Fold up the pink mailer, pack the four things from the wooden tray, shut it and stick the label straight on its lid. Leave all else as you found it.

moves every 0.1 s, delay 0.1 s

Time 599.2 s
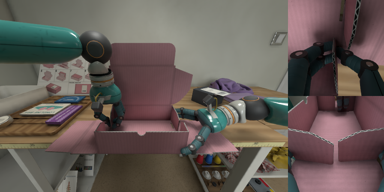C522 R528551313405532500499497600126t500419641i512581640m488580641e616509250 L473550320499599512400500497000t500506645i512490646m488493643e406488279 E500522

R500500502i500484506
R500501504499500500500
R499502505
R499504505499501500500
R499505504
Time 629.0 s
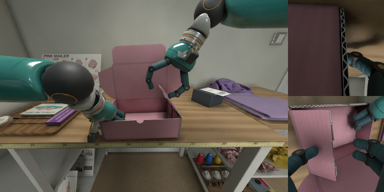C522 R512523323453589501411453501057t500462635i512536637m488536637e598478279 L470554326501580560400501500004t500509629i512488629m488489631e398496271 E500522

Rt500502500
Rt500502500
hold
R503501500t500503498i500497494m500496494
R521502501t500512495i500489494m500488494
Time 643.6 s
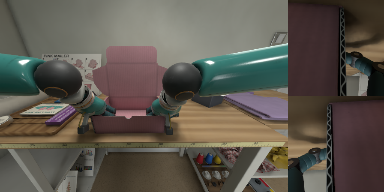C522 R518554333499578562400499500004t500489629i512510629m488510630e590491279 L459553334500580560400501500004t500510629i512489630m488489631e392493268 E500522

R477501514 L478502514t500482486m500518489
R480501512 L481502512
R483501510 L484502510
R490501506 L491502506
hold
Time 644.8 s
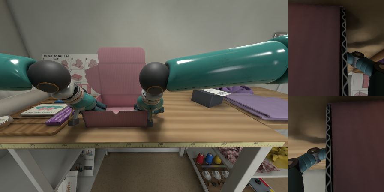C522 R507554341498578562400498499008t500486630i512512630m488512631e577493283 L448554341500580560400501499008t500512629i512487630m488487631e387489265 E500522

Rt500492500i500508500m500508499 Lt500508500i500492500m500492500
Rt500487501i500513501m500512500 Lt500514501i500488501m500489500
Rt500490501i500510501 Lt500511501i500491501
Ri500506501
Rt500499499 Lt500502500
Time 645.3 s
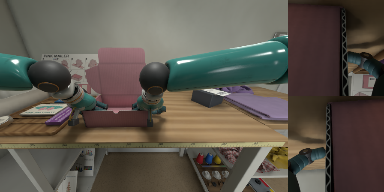C522 R507554341498578562400498500033t500474631i512524630m488524631e578493283 L448554341500580560400501499033t500526630i512476631m488476631e387489265 E500522

Lt500500499
Rt500500499 Lt500500499
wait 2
R500499499 L500499500
R500496498 L500495499
R500484495e503489503 L500483495
R500467490 L500467489
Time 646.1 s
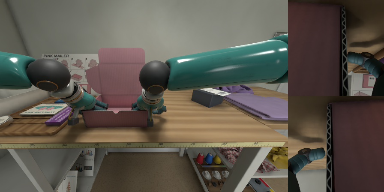C522 R507552340499578562400499500034t500474629i512525631m488525631e578492283 L448552340500580560400501499034t500526629i512475631m488475631e387489265 E500522

R500457483499500499500 L500458483499500500500e489472497
R502458478494500499500 L500457479495500500500
R503462475488501499500 L499460475490500500500
R504465470482501499500 L498463470485501500500
R503474474483500499500 L498473475485501501500
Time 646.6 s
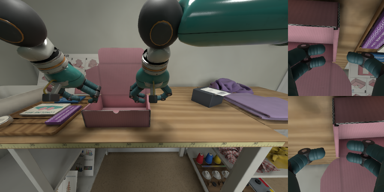C522 R508531328499585553400499500034t500474629i512525631m488525631e581480285 L448530329500585552400500500034t500526629i512475631m488475631e382475264 E500522

R502488487491500499500 L499488487
L500498497497500500500
hold
L500500501
hold
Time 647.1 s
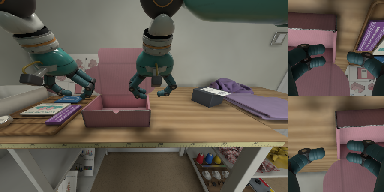C522 R509526323500590543400500500034t500474629i512525631m488525631e582476286 L447525323500590543400500500034t500526629i512475631m488475631e381469263 E500522

R500500500
L500501501
hold
L500501500
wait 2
R520498493498499500500t500499500i500501500m500501500
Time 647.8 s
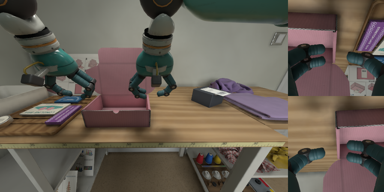C522 R509526323500590543400500500034t500474629i512525631m488525631e582476286 L447525323500590543400500500034t500526629i512475631m488475631e381470264 E500522

R539495486496498500500
R548493483496497500500i500501500m500501500
R548494483496497500500
R547494483496497499500e545487475
R546494484496497499500
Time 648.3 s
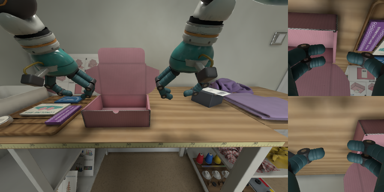C522 R532523314498593537400500495035t500473629i512526631m488526631e605472275 L447525323500591543400500500034t500526629i512475631m488475631e381470264 E500522

R546493484496497499500
R547494483496497500500
R547494483496497500500
R547494484496497499500
R547493484496497499500
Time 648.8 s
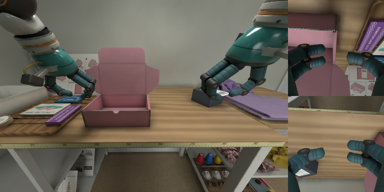C522 R558519304497595530401500489036t500473629i512526631m488526631e626463254 L447525323500590543400500500034t500526629i512475631m488475631e381470264 E500522

R547493484496497500500
R547494484496497500500
R543494485497497499500
R527496490
hold
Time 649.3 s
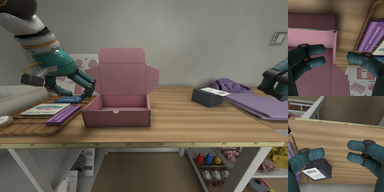C522 R579516296496597525401500484036t500473629i512526631m488526631e635454234 L447525323500590543400500500034t500526629i512475631m488475631e381470264 E500522

R500501500499500500500
hold
hold
hold
B503503500
B509510500
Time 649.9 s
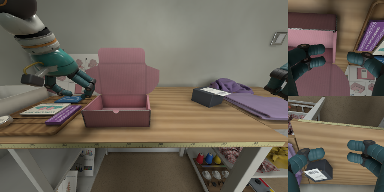C522 R580516296496597524401500484036t500473629i512526631m488526631e636452232 L447525323500590543400500500034t500526629i512475631m488475631e381470264 E500522

R499500502 B516517501
B522523501
B526528501
B529531501
B531533501
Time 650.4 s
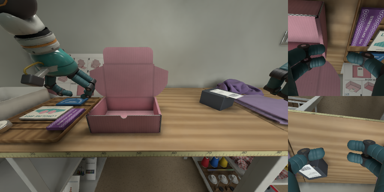C522 R580516296496597524401500484036t500473629i512526631m488526631e636452231 L447525323500590543400500500034t500526629i512475631m488475631e381470264 E500522

B531534501
B530533501
B528530502
B524525501
B519520501
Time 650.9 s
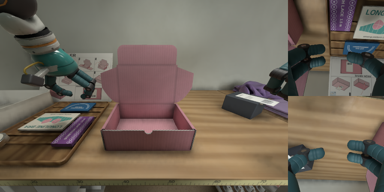C522 R580516296496597524401500484036t500473629i512526631m488526631e636452231 L447526323500591542400500500034t500526629i512475631m488475631e382470263 E500522

B513515501
B507508500
hold
hold
hold
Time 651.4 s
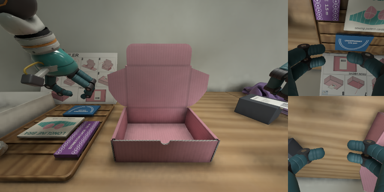C522 R580516296496597524401500484036t500473629i512526631m488526631e636452231 L447526323500591542400500500034t500526629i512475631m488475631e382469263 E500522

R500500500
hold
hold
hold
hold
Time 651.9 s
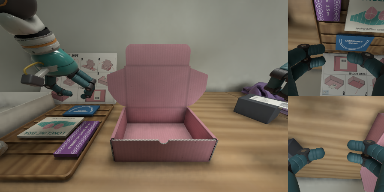C522 R580516296496597524401500484036t500473629i512526631m488526631e636452231 L447525323500591543400500500034t500526629i512475631m488475631e381470264 E500522

E509501
E532503
E562505
E583507
E583507
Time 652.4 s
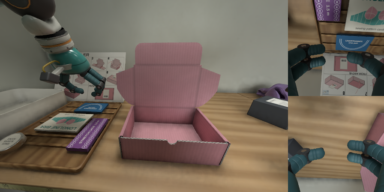C522 R590516282500597524400500499036t500473629i512526631m488526631e635452210 L463525331507591542401500516034t500526629i512475631m488475631e389469282 E509523

E561505
hold
hold
hold
hold
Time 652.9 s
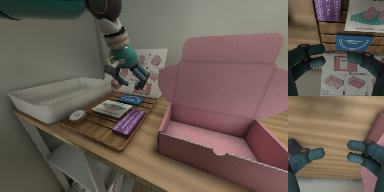C524 R601515258506597523403500525036t500473629i512526631m488526631e627451176 L491525337517591539409500541034t500526629i512475631m488475631e407469309 E524524

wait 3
Lt500506504i500494504m500494504
Lt500526510i500474511m500474511
Lt500551507i500445508m500445508
Lt500564493i500436495m500436495
Lt500547488i500450486m500449486
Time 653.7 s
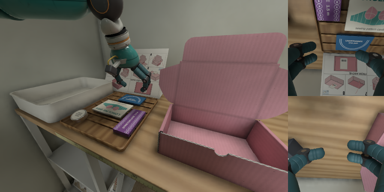C524 R601515257506597523403500525036t500473629i512526631m488526631e626451176 L492525337517591539409500541111t500563640i512436643m488436643e407469309 E524524

hold
Lt500510493i500490493
hold
Lt500500501i500502501m500502501
L492504492490500505500t500490509i500511507m500512507
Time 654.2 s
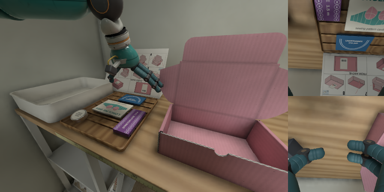C524 R601515257506597523403500525036t500473629i512526631m488526631e626451176 L492525337517591539409500541126t500600626i512400630m488397629e407469309 E524524

L482510481476500511500t500488510i500513508m500513507
L481510493474500511500t500488510i500512508m500511507
L486508518480500509500t500489508i500511507m500511507
L493506537488500505500t500489507i500510506m500512508
L498504546495500502500t500494503i500505503m500505503
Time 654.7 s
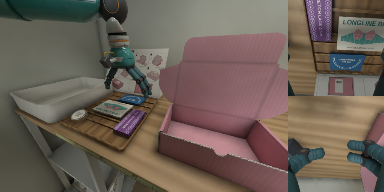C524 R601515257506597523403500525036t500473629i512526631m488526631e626451176 L484529336503600508409500541126t500587639i512415640m488413638e411469311 E524524

L500502549t500496503i500504503m500504503
L501501549m500504502
L501501535t500498501
L500500515t500497501i500504502m500504502
Lt500500499i500501500m500499500
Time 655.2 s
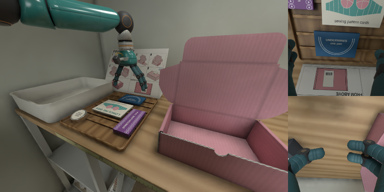C524 R601515257506597523403500525036t500473629i512526631m488526631e626451176 L484530359501600502409500541126t500579643i512422645m488422644e422471314 E524524

Lt500501500m500500501
Lt500501500
Lm500501500
L501504502i500499500
L503514505
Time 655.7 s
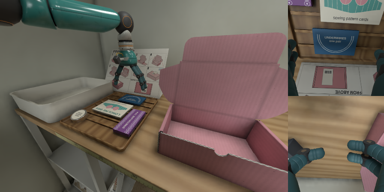C524 R601515258506597523403500525036t500473629i512526631m488526631e626451176 L484530360501600503409500541126t500579644i512423645m488423645e422471314 E524524

L504524508
L505528509
L504528508
L502528505e508510500
L501526502
